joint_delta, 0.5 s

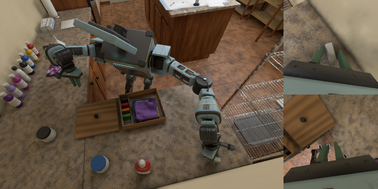R joints 143 49 -79 115 108 -105 60, 441 -221 1094, 16 0 -99, 16 -99 2, 22. L joints 126 67 -92 63 64 -78 69, 585 687 947, 23 45 -86, 93 -35 7, 47. Torso joints 360. Base. Camera 825 398 1763, -53 -23 -82, -32 95 -5

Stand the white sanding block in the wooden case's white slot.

L500500500500500500500492 B500500500
